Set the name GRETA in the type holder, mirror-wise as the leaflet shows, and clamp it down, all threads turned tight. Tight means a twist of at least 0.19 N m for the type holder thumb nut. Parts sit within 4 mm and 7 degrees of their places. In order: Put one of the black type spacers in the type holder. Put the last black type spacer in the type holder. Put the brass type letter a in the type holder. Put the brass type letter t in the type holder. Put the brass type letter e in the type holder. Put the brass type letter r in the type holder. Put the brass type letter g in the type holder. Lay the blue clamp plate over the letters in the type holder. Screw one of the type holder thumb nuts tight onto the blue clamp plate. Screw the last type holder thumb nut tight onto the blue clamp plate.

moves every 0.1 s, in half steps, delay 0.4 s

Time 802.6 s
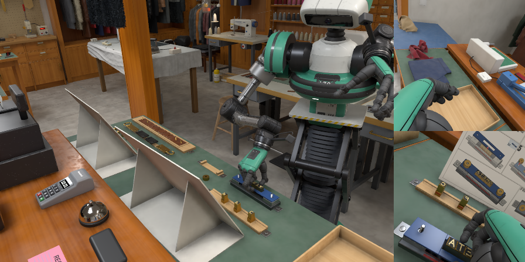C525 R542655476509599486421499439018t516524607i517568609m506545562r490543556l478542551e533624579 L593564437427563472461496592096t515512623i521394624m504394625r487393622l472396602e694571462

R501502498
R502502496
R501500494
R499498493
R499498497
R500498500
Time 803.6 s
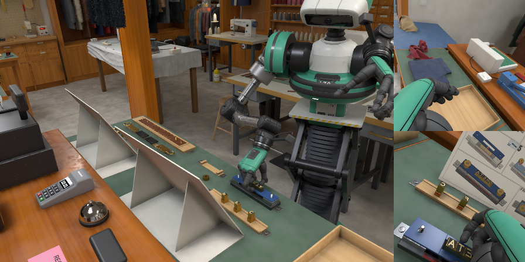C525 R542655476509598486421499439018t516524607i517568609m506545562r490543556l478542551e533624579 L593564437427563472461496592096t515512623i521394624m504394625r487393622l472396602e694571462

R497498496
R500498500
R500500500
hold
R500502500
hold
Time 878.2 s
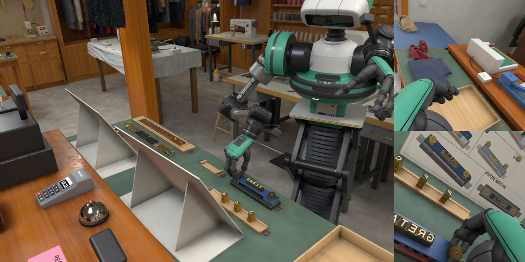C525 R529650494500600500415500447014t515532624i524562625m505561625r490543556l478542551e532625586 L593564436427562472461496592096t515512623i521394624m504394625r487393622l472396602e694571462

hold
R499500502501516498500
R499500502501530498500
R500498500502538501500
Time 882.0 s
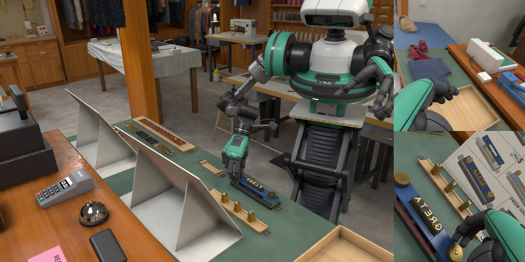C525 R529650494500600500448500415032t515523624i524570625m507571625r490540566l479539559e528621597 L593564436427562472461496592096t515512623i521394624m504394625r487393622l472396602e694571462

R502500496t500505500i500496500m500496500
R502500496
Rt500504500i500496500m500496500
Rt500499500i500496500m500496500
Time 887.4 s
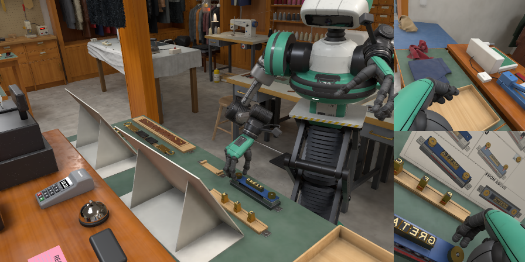C525 R529650493500600499415500448033t514523624i523571626m506570625r490540563l478540556e538629586 L593564436427563472461496592096t515512623i521394624m504394625r487393622l472396602e694571462

R497500501498442499500l501499501
hold
hold
hold
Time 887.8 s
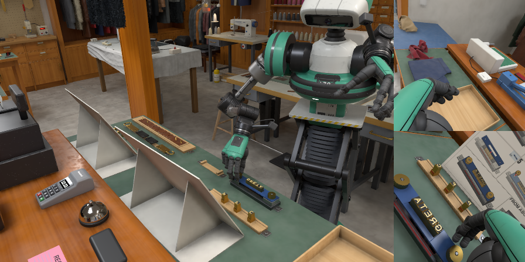C525 R529650493500600500453500412033t515523624i523570625m506570625r490540566l478540558e530623596 L593564437427562472461496592096t515512623i521394624m504394625r487393622l472396602e694571462

Rt500502500i500498500m501497500
R502500501t500505500i500496500m501495500
Rm500495500
R502500501500498500500t500504500i500496500m500495500
Rt500499500i500496500m500495500
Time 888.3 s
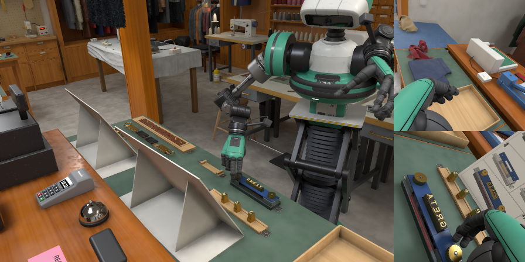C525 R529650493500600499471499404033t515523624i523570625m506570625r490540566l479539559e527619600 L593564436427563472461496592096t515512623i521394624m504394625r487393622l472396602e694571462

Ri500496500m500499500
Ri500496500
R502500501i500496500
Rt501507499i500498500m500496499
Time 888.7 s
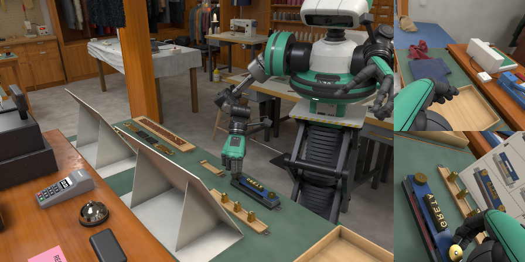C525 R529650493500600499471499404025t515526624i523566625m506565626r490540566l479539559e527619600 L593564436427562472461496592096t515512623i521394624m504394625r487393622l472396602e694571462

Rt502518495i499493497m499491496r500500497l500500498
Rt503528490i498488495m499486494
Rt503523492m499489495r500500497l501500497
Rt503523492i498487496m500489496r500500497
R500498500500512500500t502518495i498489497m500492497r500500497l501501498
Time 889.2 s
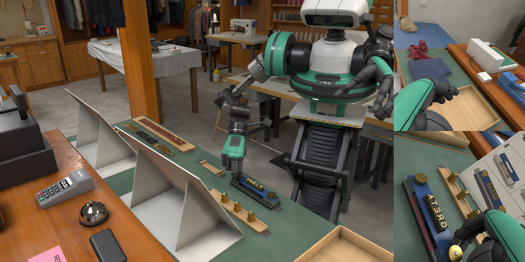C525 R529650493500600499471499404022t515526624i524562626m506563625r490540566l479539559e527619600 L593564436427563472461496592096t515512623i521394624m504394625r487393622l472396602e694571462

R500500500500532500500t502518494r500500497l500500498
R500500500500548500500r500500497l500500498e518522480
R500500500500552500500t504520493m500490496l500500498
R500500500502550501500t507523492i498488496m500488495r500501497l500501498
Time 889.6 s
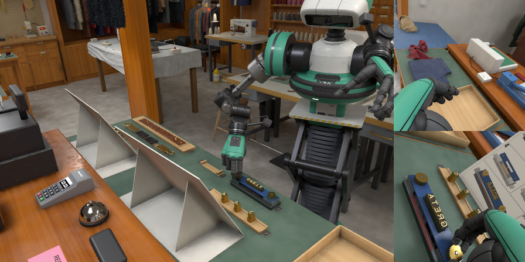C525 R529650494500600499471499404016t515531623i524562625m506560624r490540562l479539556e527619600 L593564436427563472461496592096t515512623i521394624m504394625r487393622l472396602e694571462

R500500500503548499500t509526490i498487495m499486493l500501498
R499500502501546498500t511527490m499485493
R499500502500542500500t513527489m498484492r499501499l500501499
R501498503500534500500t515527489
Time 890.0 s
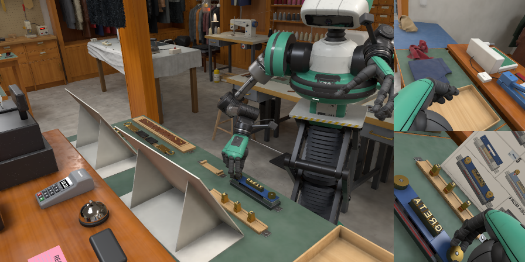C525 R529650493500600499443499418015t510531623i523561625m506561625r490540559l479540553e530623596 L593564436427562472461496592096t515512623i521394624m504394625r487393622l472396602e694571462

R502498501502524501500
R500498500502516501500t516526490i496487495m501486494r500501499
R500498500500514500500
R500498500500514500500t517526489r500501499
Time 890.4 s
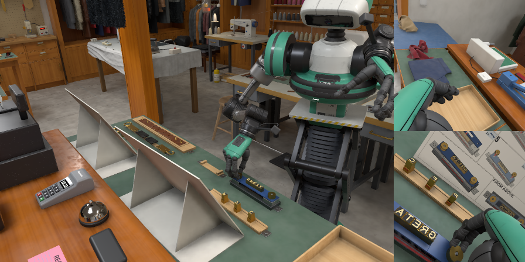C525 R529650493501600499423500436014t507532623i524559625m506561625r490541557l479541552e535627590 L593564436427563472461496592096t515512623i521394624m504394625r487393622l472396602e694571462

R500500500501514498500
R503500499501512498500t518527489i496485494m499486493
R504498497500510500500
R504498495500508500500
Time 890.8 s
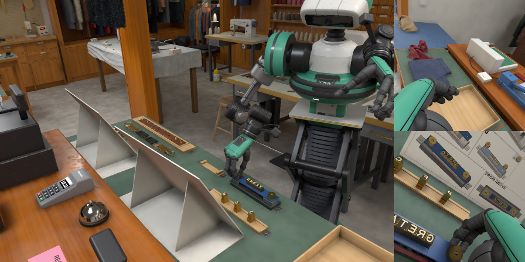C525 R529650494500600499415499448014t508532623i525561625m506560625r490542556l478541551e537629587 L593564436427563472461496592096t515512623i521394624m504394625r487393622l472396602e694571462

R504498495500508500500
R504498495501508498500
R504500495500508500500
R504500495498510499500
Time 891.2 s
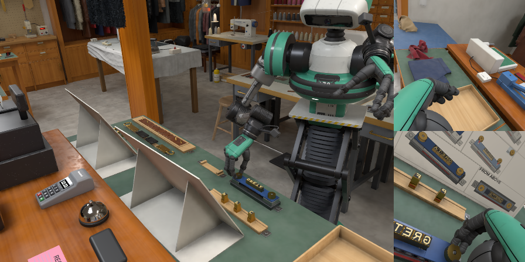C525 R528650494500600499411500454013t510532623i523562625m507558624r490543556l478541551e538630585 L593564437427563472461496592096t515512623i521394624m504394625r487393622l472396602e694571462

R504498495498516499500t515528488r500501500
R504498495501516498500
hold
hold
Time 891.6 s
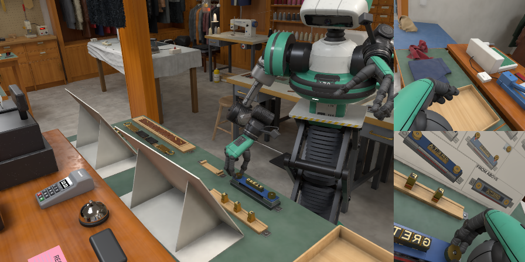C525 R528650494500600500408500460014t512531623i523562625m507559624r490543556l478541551e539630584 L593564437427563472461496592096t515512623i521394624m504394625r487393622l472396602e694571462

hold
R500500500500500500500
Rt516528488i498484494
hold
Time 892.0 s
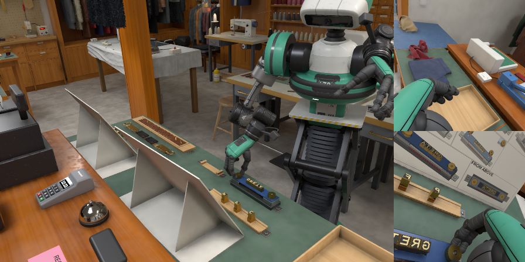C525 R528650494500600500406500467014t512531623i523562625m507559625r490543556l478541551e541631581 L593564437427563472461496592096t515512623i521394624m504394625r487393622l472396602e694571462

hold
R504498495500498500500t512525491i497486495m498488494
R505498494498496499500t507512497i499493498m499495498
R505498494498494499500t500499500i499500500m501500500
R504498495498492499500i500501500m501501500
R504498495500490500500t501499500i500502500m501502500
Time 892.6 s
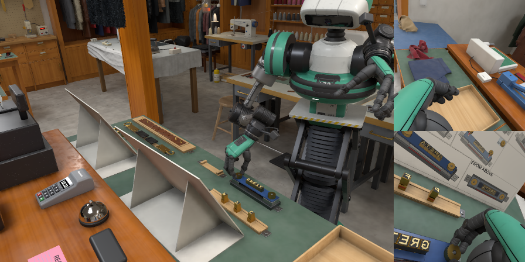C525 R528650494500600500406500467014t514531623i524562625m507559624r490543556l478541551e541631582 L593564437427562472461496592096t515512623i521394624m504394625r487393622l472396602e694571462

R504498497500490500500t501499500i500502500m500502500
R502498496500492500500t501497500i500503500m500503500
R501500498500494500500t502490500i500509500m500511500r500498503l500500503
R500500500500494500500i500509500m499514500r500499503l500499503
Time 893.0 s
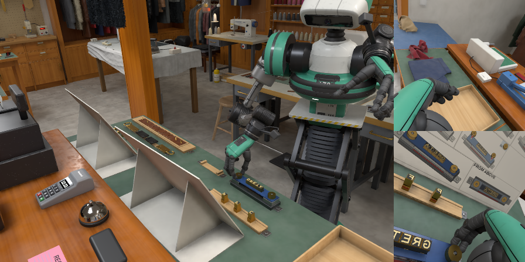C525 R529650494500600499407500462018t512529624i523564626m507561625r490543556l478541551e540631583 L593564437427563472461496592096t515512623i521394624m504394625r487393622l472396602e694571462

R501498503500494500500m499510500r500498507l501498506
R499482502498494499500m499503500r500500504
R499468502496494498500m500499500r500500504l500500503
R496458500489488495500t501500501r500500502l500500502
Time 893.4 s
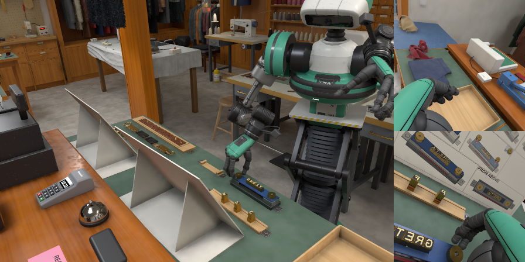C525 R529650493500600499409500458032t514523624i524570626m507569625r490542558l478541553e540630583 L593564436427563472461496592096t515512623i521394624m504394625r487393622l472396602e694571462

R493456501484480492500r500500502
R482456500477474491500
R471460500476470491500r500499501l500500501
R461464497474470490500r500499501
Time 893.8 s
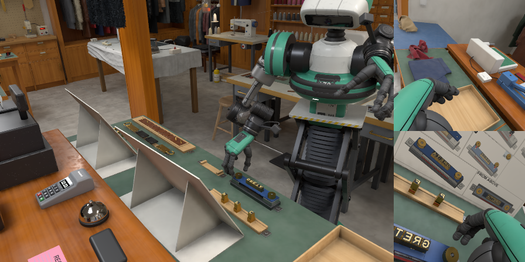C525 R529646493501600498411500454041t514519624i524574626m506575625r490542563l478540558e539630584 L593564436427562472461496592096t515512623i521394624m504394625r487393622l472396602e694571462

R458464495474470490500
R457466493474470490500
R457466493476470491500
R456468495476472491500
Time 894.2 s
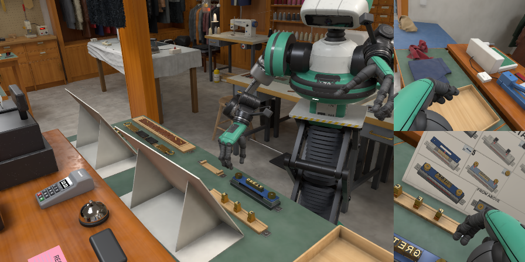C525 R525637493509598484422497438040t515519625i524574626m507575625r490541565l478539559e536628591 L593564436427562472461496592096t515512623i521394624m504394625r487393622l472396602e694571462

R460468496476474491500
R469474496479478492500
R478482496486484493500
R488490497
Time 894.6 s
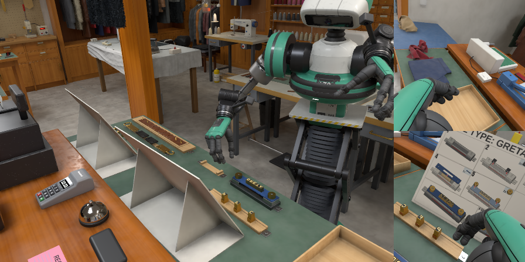C525 R518631491519594472434491425040t515519625i523574626m507575625r490540566l478539559e533625599 L593564436427562472461496592096t515512623i521394624m504394625r487393622l472396602e694571462

hold
hold
hold
hold
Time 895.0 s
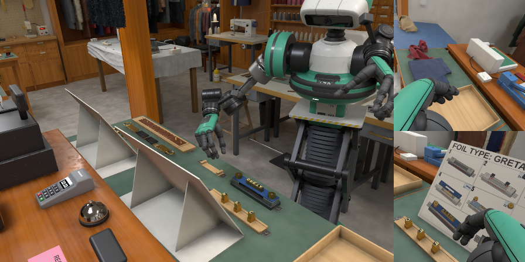C525 R512625489530588463446484418040t515519625i523574626m507575625r490540566l478539559e531623601 L593564436427563472461496592096t515512623i521394624m504394625r487393622l472396602e694571462

hold
hold
R500500500
hold
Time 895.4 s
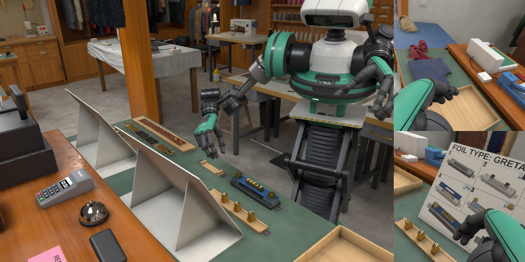C525 R512625489531588463446484417040t515519625i524574626m507575625r490540566l478539559e530622601 L593564436427563472461496592096t515512623i521394624m504394625r487393622l472396602e694571462

hold
hold
hold
hold
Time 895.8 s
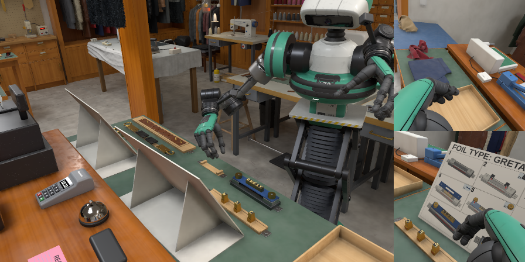C525 R512625489531588463446484417040t515519625i524574626m507575625r490540566l478539559e530623601 L593564436427563472461496592096t515512623i521394624m504394625r487393622l472396602e694571462

done
